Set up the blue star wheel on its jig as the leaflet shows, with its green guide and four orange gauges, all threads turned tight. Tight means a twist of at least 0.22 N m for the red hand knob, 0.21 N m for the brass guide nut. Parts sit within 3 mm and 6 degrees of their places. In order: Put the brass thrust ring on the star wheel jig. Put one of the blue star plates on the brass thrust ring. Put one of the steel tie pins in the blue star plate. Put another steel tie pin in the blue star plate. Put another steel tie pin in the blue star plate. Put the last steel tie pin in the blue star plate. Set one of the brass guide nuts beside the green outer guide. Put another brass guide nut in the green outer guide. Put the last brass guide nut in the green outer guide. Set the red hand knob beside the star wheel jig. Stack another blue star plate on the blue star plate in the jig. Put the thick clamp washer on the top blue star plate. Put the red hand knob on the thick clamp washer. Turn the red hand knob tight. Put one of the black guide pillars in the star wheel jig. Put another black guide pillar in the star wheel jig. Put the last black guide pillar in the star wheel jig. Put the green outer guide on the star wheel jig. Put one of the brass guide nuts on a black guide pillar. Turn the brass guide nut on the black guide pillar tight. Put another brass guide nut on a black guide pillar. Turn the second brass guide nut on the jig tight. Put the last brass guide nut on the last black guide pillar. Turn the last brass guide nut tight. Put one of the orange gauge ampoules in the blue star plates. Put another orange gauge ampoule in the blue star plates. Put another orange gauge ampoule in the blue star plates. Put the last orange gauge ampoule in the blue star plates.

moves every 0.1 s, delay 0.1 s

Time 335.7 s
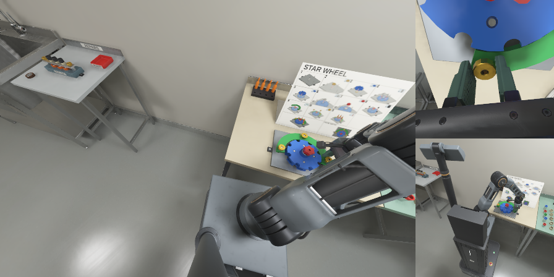C560 R635645304500600500501500600028e581540270 E512560

hold
hold
R500500500500524500500
R500500500500547500500
R500500500500557500500
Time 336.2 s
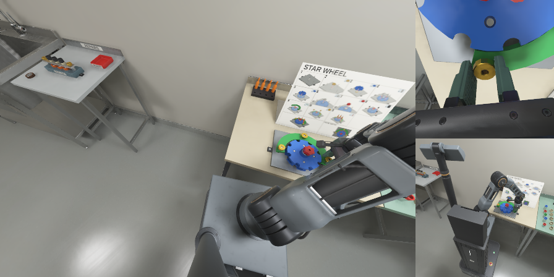C560 R635645304500600500524500597027e581540270 E512560

R500500500500558500500
R500500500500558500500
R500500500500558500500
R500500500500558500500
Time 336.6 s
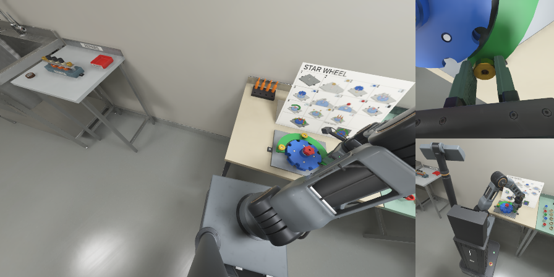C560 R635645304500600500583501556027e581540270 E512560

R500500500500558500500
R500500500500557500500
R500500500500558500500
R500500500500559500500
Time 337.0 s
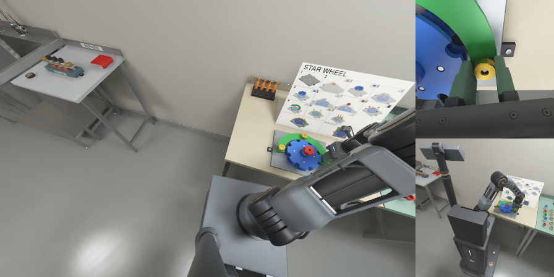C560 R635645304499600500597500476027e581540270 E512560

R500500500500559500500
R500500500500557500500
R500500500500558500500
R500500500500558500500
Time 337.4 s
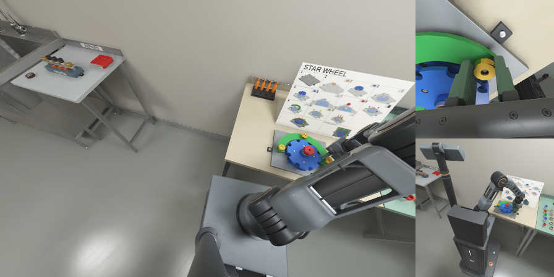C560 R635645304499600500536500407027e581540270 E512560

R500500500500558500500
R500500500500558500500
R500500500500557500500
R500500500500557500500
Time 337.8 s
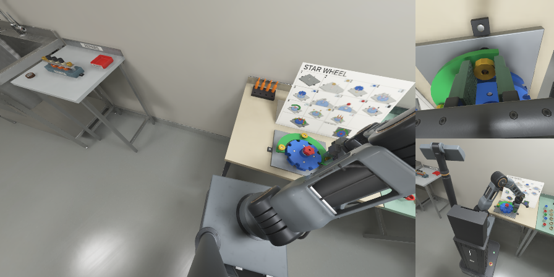C560 R635645304499600500454500411027e581540270 E512560

R500500500500558500500
R500500500500558500500
R500500500500558500500
R500500500500557500500
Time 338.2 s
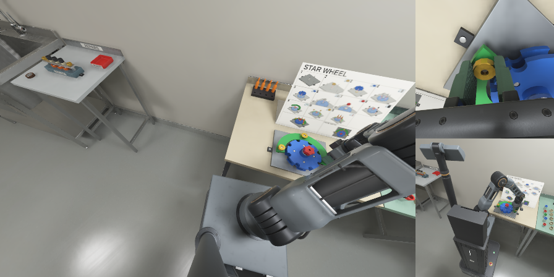C560 R635645304500600500406500466027e581540270 E512560

R500500500500558500500
R500500500500558500500
R500500500500554500510
R500500500500535500500
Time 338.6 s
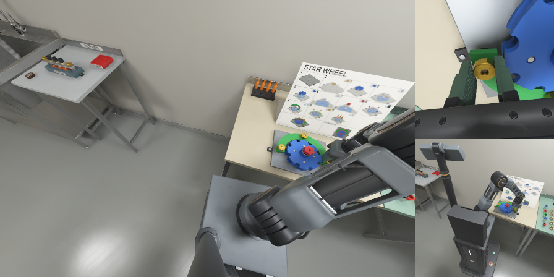C560 R635645304500600500412500547027e581540270 E512560

R500500500500513500500
hold
hold
hold
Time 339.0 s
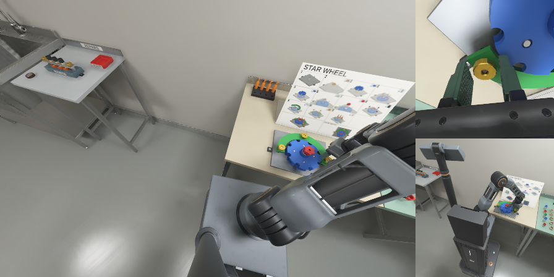C560 R635645304500600500431500572037e581540270 E512560

R500499500500476500500
R500499500500453500500
R500500500500443500500
R500500500500442500500
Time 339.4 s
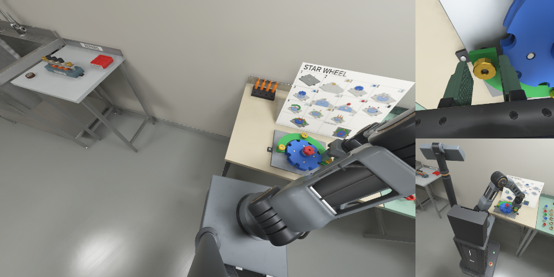C560 R635645304500600500407500537037e581540270 E512560

R500500500500442500500
R500500500500442500500
R500500500500442500500
R500500500500443500500
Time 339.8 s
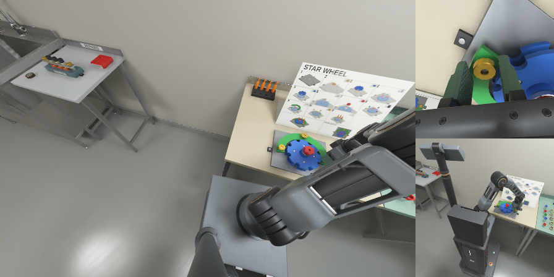C560 R635645304500600500417500445037e581540270 E512560

R500499500500443500500
R500499500500442500500
R500500500500442500500
R500500500500442500500
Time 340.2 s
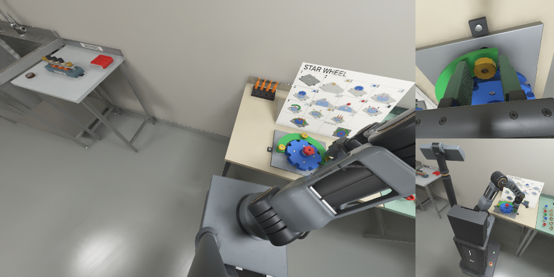C560 R635645304500600500487500401037e581540270 E512560

R500500500500443500500
R500500500500442500500
R500500500500442500500
R500500500500443500500
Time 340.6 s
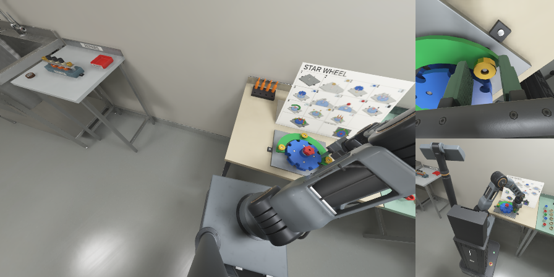C560 R635645304500600500557500418037e581540270 E512560

R500500500500443500500
R500500500500443500500
R500500500500442500500
R500500500500441500500
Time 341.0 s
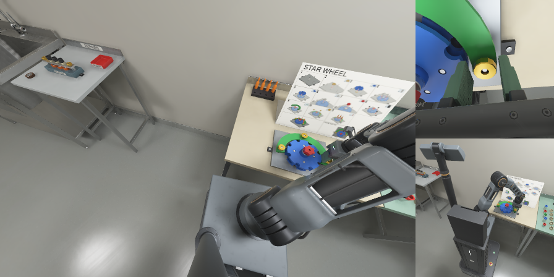C560 R635645304499600500600501498037e581540270 E512560

R500500500500442499500
R500500500500443499500
R500500500500442500500
R500500500500443500500
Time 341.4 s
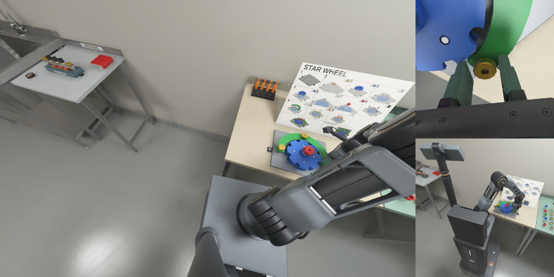C560 R635645304500600500575500566037e581540270 E512560

R500500500500442500500
R500500500500446500463
R500500500500466500500
R500500500500487500500
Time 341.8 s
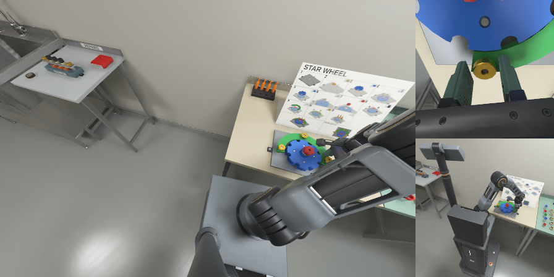C560 R635645304500600500506500600037e581540270 E512560

hold
hold
hold
hold
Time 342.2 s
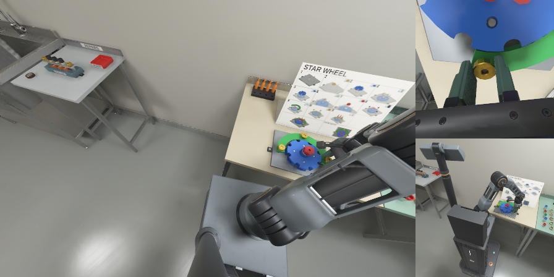C560 R635645304500600500501500600027e581540270 E512560

hold
R500500500500524500500
R500500500500548500500
R500500500500558500500
R500500500500558500500
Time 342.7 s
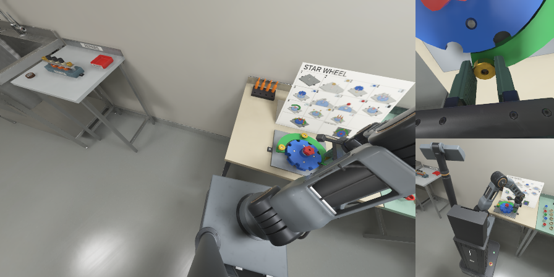C560 R635645304500600500545500590027e581540270 E512560

R500500500500558500500
R500500500500558500500
R500500500500559500500
R500500500500559500500
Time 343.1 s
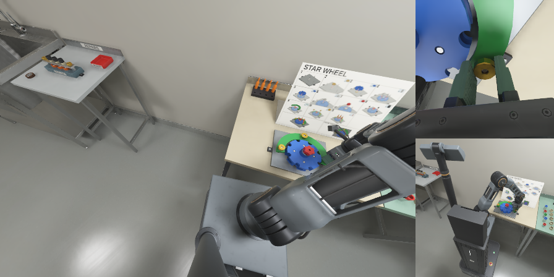C560 R635645304500600500597500525027e581540270 E512560

R500500500500558500500
R500500500500558500500
R500500500500559500500
R500500500500559500500
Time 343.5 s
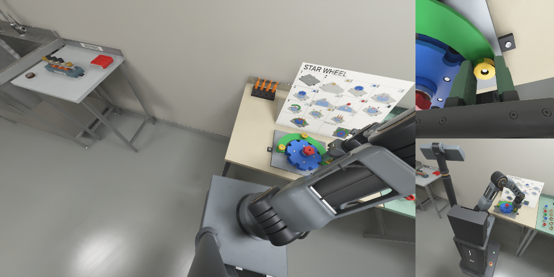C560 R635645304500600500576500435027e581540270 E512560

R500500500500559500500
R500500500500558500500
R500500500500559500500
R500500500500558500500
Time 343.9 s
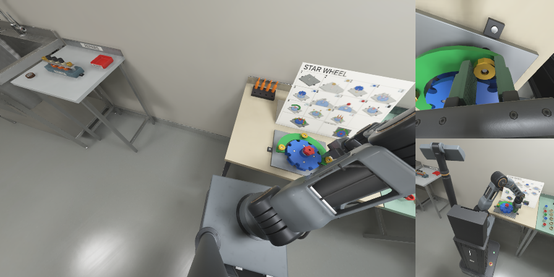C560 R635645304500600500502500400027e581540270 E512560

R500500500500559500500
R500500500500559500500
R500500500500558500500
R500500500500554500500
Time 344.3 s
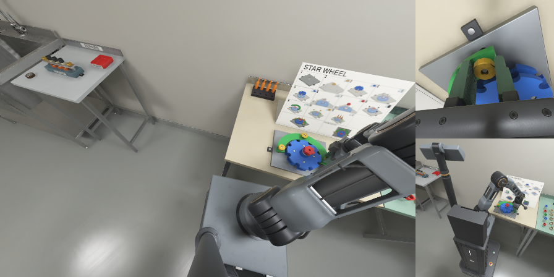C560 R635645304499600500425499434027e581540270 E512560

R500500500500534500500
R500500500500515500500
hold
hold
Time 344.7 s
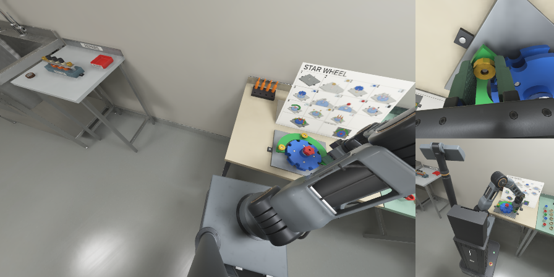C560 R635645304499600500409499458028e581540270 E512560

R500500500500501500510
hold
hold
hold
hold
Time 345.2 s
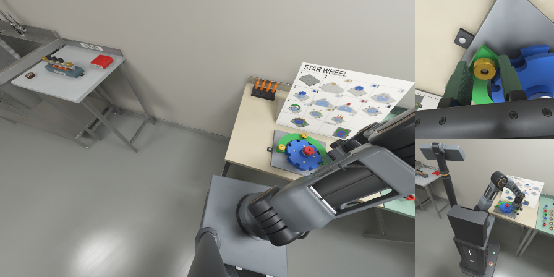C560 R635645304499600500409499459038e581540270 E512560

hold
R500493500500500500486
R498485502500499500500
R490477510502494499500
R481472519503487499500
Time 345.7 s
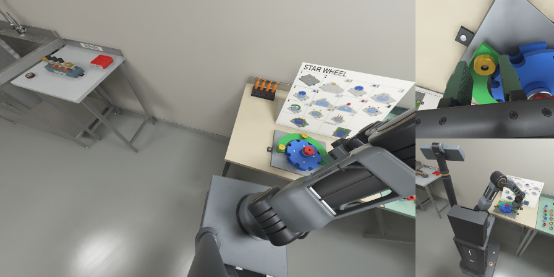C560 R635642305499600500409499459038e579539269 E512560

R472473528504481498500
R466477536504476497500
R464482541505473497500
R464485543505472497500
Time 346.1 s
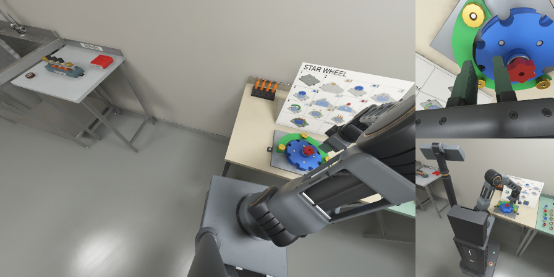C560 R622630318503600506426506433024e567535267 E512560

R466487544505472496500
R467489546505472495500
R468491549505471494500
R470493550505471494500
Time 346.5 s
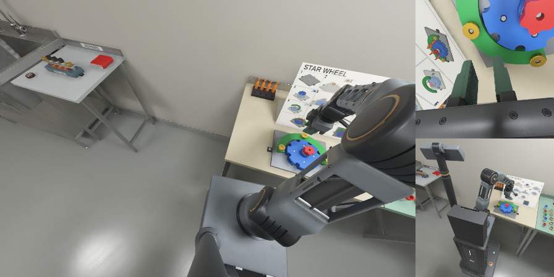C560 R607625337505599515460515410024e562534270 E512560

R472494551505471493500
R474495552504471492500
R476496553504472491500
R477497555504472491500
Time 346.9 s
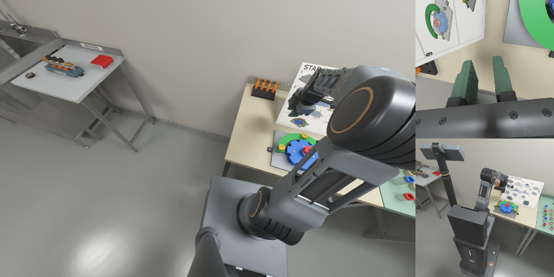C560 R596622358508597523503523403024e562537279 E512560

R479499554504472490500
R481500555504472490500
R483501556503473489500
R486502556503473488500
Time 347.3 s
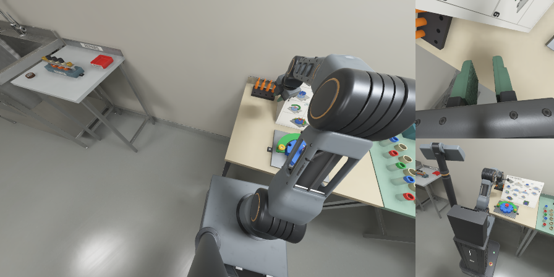C560 R587622381510594532545524414024e561543292 E512560

R487503558503473488500
R489504558503474488500
R491507557503475487500
R493508557503475486500
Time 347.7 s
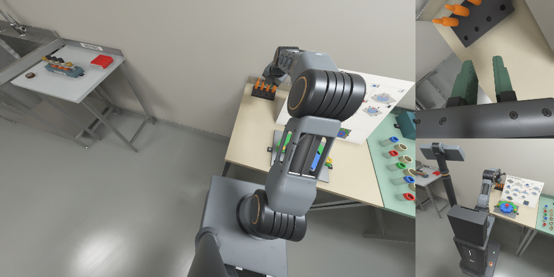C560 R582622402513591538574517435024e561552303 E512560

R495510554502477487500
R497511546502481489500
R499512532502487492500
R500510519501493496500
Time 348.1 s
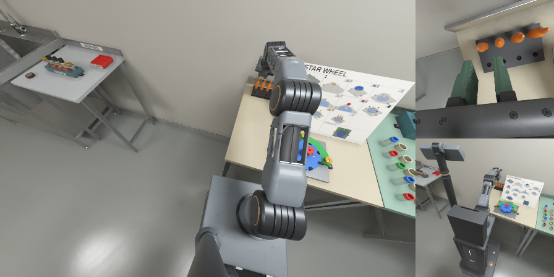C560 R578627426515588546594502465024e560574320 E512560

R501506508
R501503502501499499500
hold
R501500500500500500500
